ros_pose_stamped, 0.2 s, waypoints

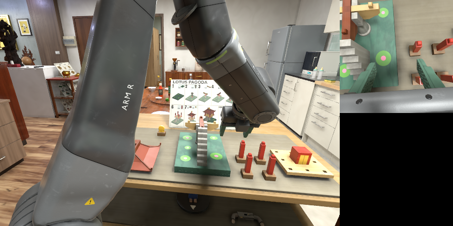R 471 -343 1024, 53 0 -85, -1 -100 -1, 70. Base. Camera -97 -183 1299, 93 11 -34, 11 -99 0
pose: {position: {x: 0.4711, y: -0.3430, z: 1.0245}, orientation: {x: -0.961, y: 0.006, z: -0.278, w: 0.001}}
gripper: {position: 0.0698}
base: {forward: 0.0000, left: 0.0000, turn_left: 0.000}

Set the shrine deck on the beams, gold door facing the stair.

pose: {position: {x: 0.4672, y: -0.3968, z: 1.0236}, orientation: {x: -0.958, y: 0.009, z: -0.285, w: -0.004}}
base: {forward: 0.0000, left: -0.0001, turn_left: 0.000}
